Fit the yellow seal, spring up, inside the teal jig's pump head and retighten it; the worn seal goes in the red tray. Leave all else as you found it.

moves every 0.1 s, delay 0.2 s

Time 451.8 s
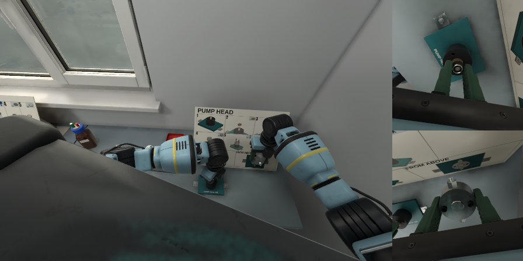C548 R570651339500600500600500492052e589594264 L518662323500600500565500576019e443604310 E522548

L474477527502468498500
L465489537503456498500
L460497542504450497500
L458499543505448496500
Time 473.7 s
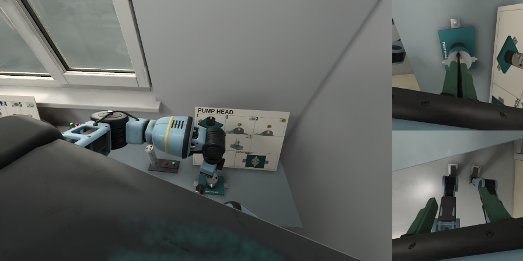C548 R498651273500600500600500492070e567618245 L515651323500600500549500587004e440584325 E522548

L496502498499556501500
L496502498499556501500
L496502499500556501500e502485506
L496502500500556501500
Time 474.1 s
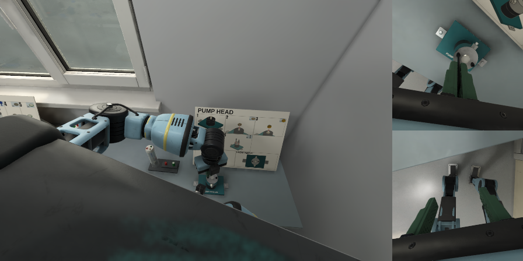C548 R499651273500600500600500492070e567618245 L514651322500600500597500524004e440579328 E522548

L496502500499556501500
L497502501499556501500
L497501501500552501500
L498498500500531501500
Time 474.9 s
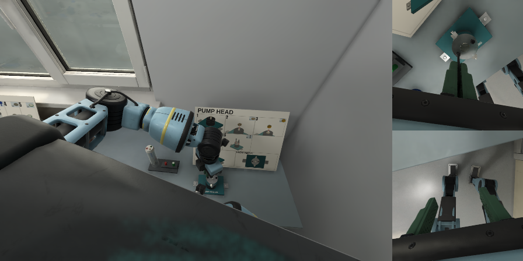C548 R498651273500600500600500492070e567618244 L512650322500600500550500414004e440570331 E522548

L503500499501441500500
L503500499500441500500
L503500499500441500500
L503500500500440499500
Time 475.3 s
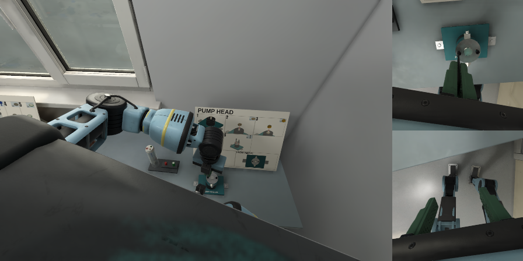C548 R499651273500600500600500492070e567618244 L513650322500600500597500474004e440574329 E522548

L503500501500440499500e500512495
L502500502500441500500
L503500502500441500500
L502501502500440500500
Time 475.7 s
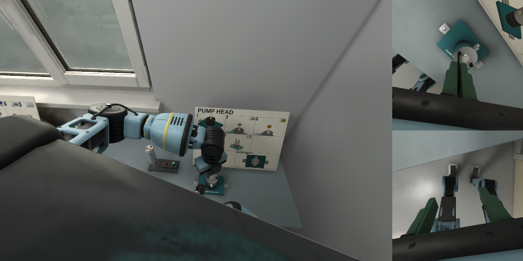C548 R498651273500600500600500492070e567618245 L514650322500600500581500558004e439580327 E522548

L501501503500440499500
L500500503500441499500e498512493
L500500503500441500500
L500500503500441500500
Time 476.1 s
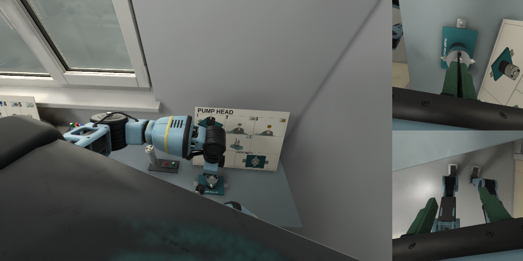C548 R498651273500600500600500492070e567618245 L515650323500600500506500600004e439586324 E522548

L498501502500440499500e498514491
L497500502500440499500
L497500502500441500500
L498500501500441500500
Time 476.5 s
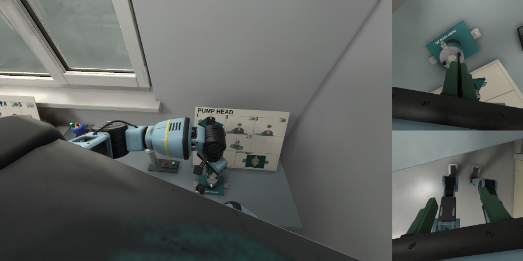C548 R498651273500600500600500492070e567618245 L515650324500600500427500568004e439592320 E522548

L498500501500440499500e499515489
L497500500500440499500
L496500499500441500500
L497500498500441500500e502516484
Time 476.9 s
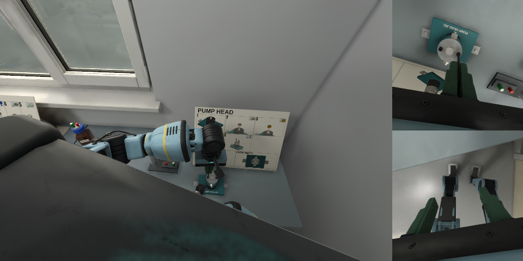C548 R498651273500600500600500492070e567618244 L514649325500600500403500475004e438600314 E522548

L498501498500445500500
L499502499500465500500
L499503499500487500500
L500504500
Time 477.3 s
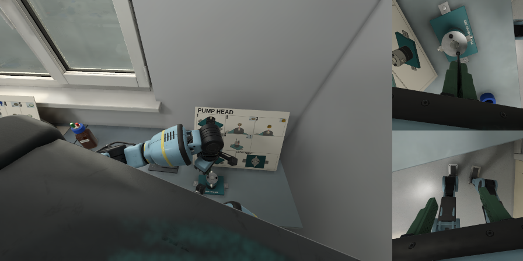C548 R499651273500600500600500492070e567618245 L513650324500600500446500416004e439606309 E522548

L500505500
L500504500
hold
hold
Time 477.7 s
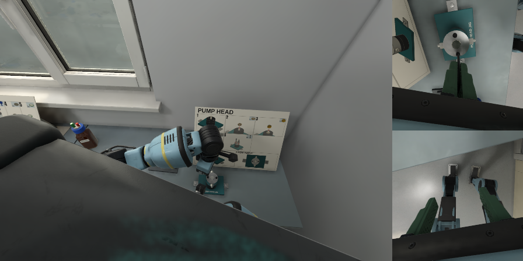C548 R499651273500600500600500492070e568618245 L513651324500600500456500410004e439607308 E522548

L500501500
L500498500
hold
L501500501
L500504500
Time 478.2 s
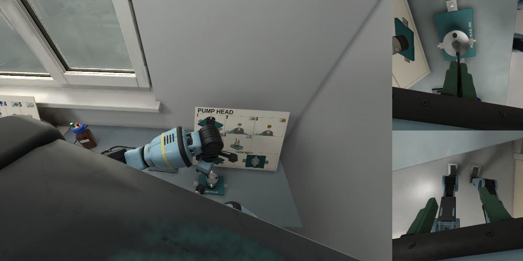C548 R499651273500600500600500492070e567618244 L512650324500600500456500410004e439607307 E522548

L500505500
hold
hold
L501502501500524500500
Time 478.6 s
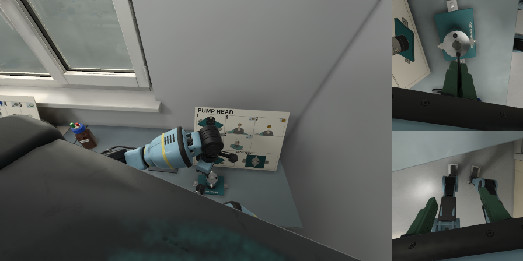C548 R499651273500600500600500492070e567618245 L513651324500600500456500410004e439607307 E522548

L502502502500549500500e497484517
L503502501500559501500
L503502501500560500500
L504502500500560500500
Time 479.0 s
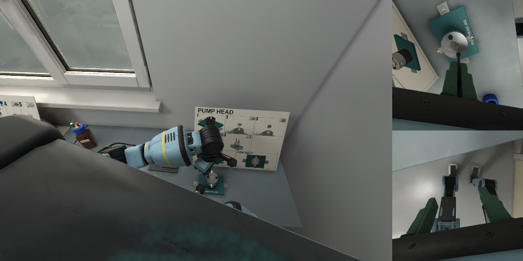C548 R499651273500600500600500492070e568618245 L513651325500600500428500431004e438604311 E522548

L504502499500560500500
L504502498500560500500e502483513
L503502497500560500500e501483513
L503502497500560500500
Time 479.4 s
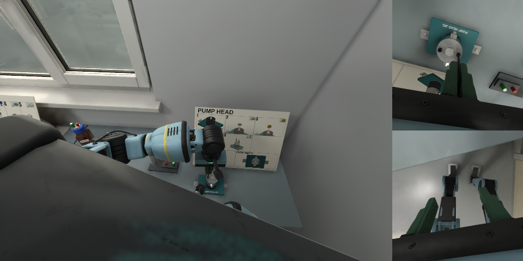C548 R499651273500600500600500492070e567618245 L514651325499600500401499512004e439597317 E522548

L502502496500560500500
L502502496500560500500
L501502495499560501500
L500502495499560501500
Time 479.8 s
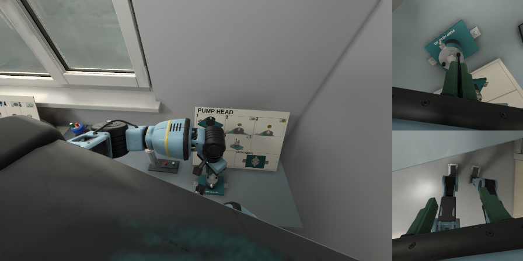C548 R498651273500600500600500492070e567618244 L515651324500600500446499584004e439590322 E522548

L499502495499560500500e501484508
L498502496499560500500
L498502496500560501500
L497502496500560501500
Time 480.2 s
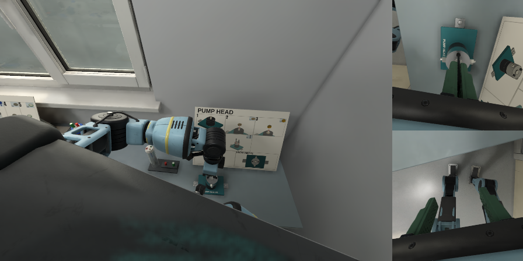C548 R498651273500600500600500492070e567618245 L515651323500600500532500595004e440584325 E522548

L497502497499560501500
L496502498499560501500
L496502499500560501500
L496502500500559501500
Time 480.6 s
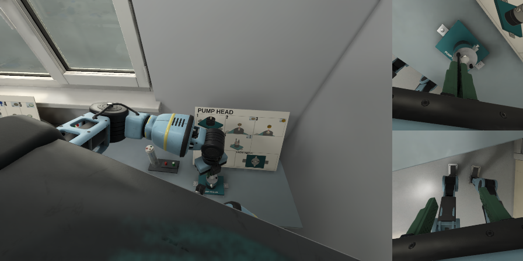C548 R498651273500600500600500492070e567618245 L514651322500600500594500535004e440578328 E522548

L497502501499559501500e502485506
L497502501499560501500
L498501501500556501500
L499498501500533500500
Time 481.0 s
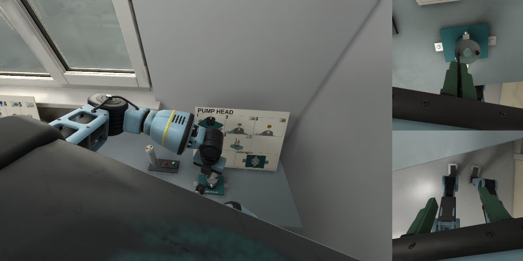C548 R498651273500600500600500492070e567618245 L513651322500600500587500450004e441573330 E522548

L500495500500505500500
L501494498500475500500
L501497497500453500500
L502500498500443500500e498510496
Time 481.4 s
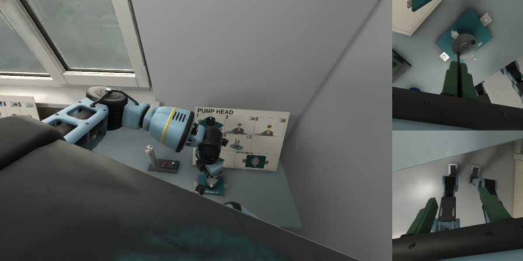C548 R498651273500600500600500492070e567618244 L512650322500600500553500415004e441569331 E522548

L503501499500441499500
L503500499500440499500
L502501499500440500500
L503500500500441500500e501511496
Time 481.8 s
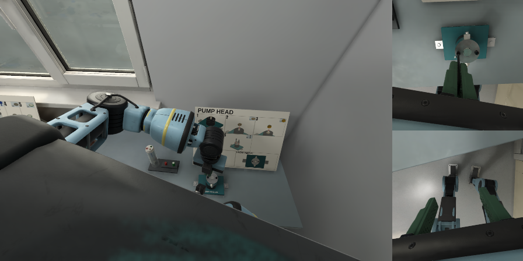C548 R499651273500600500600500492070e567618245 L514650322500600500597500477004e440573330 E522548

L504500501500441500500
L503500502500440499500
L502501502500440499500
L501501503500441500500
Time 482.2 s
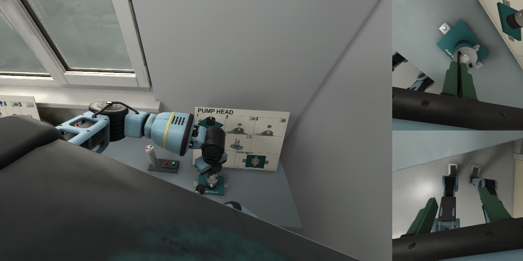C548 R498651273500600500600500492070e567618245 L515650322499600500579501561004e440579328 E522548

L501500503500441500500e500511494
L501500503500441499500
L500500503500440499500
L499501503500440500500
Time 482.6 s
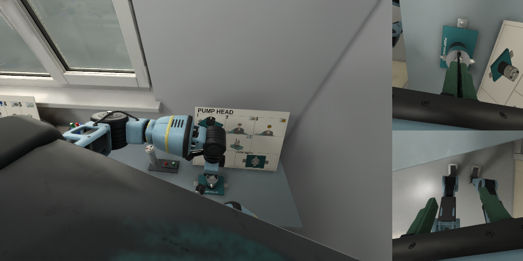C548 R499651273500600500600500492070e567618245 L515650323499600500503500600004e440585325 E522548

L498500503500441500500e498512493
L497500502500441499500
L497500502500440499500
L497500501500440500500
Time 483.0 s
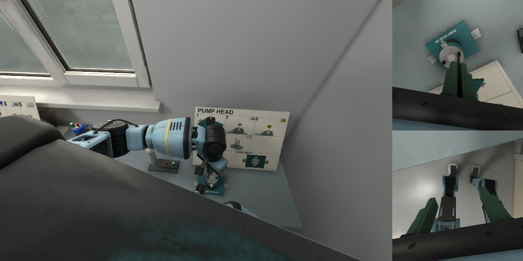C548 R498651273500600500600500492070e567618245 L515650324500600500418500557004e438592320 E522548

L497500500500441500500e499514489
L497500499500441499500
L497500499500441499500
L497501498500441500500
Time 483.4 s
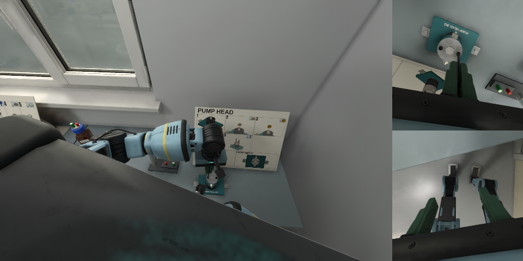C548 R498651273500600500600500492070e567618245 L514650325500600500404500472004e438599315 E522548

L498501498500445500500e502515486
L499501499500465500500
L500502500500487500500
L500505500
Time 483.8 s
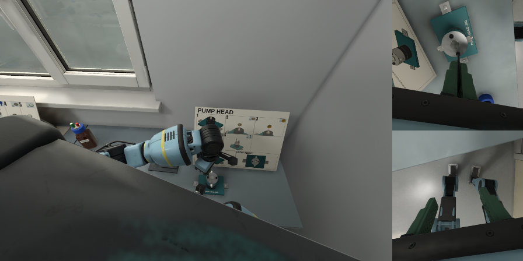C548 R498651273500600500600500492070e567618245 L513650324500600500448500414004e438605310 E522548

L500506500500500500500
hold
hold
L501501501500525500500
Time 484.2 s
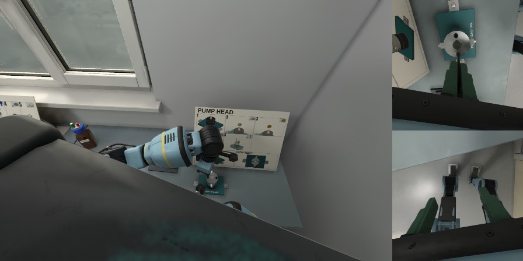C548 R499651273500600500600500492070e567618245 L513651324500600500459500409004e439606309 E522548

L502501502500550500500
L503502501500560500500
L504502501500560500500e500482516
L504502500500560500500e501481516
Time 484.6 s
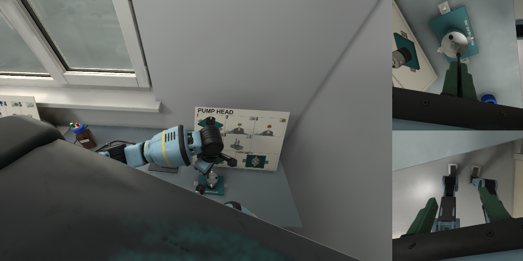C548 R499651273500600500600500492070e567618245 L513651325500600500430500429004e438603311 E522548

L504502499500560500500
L504502498500560500500
L503502497500560500500
L503502497500560500500
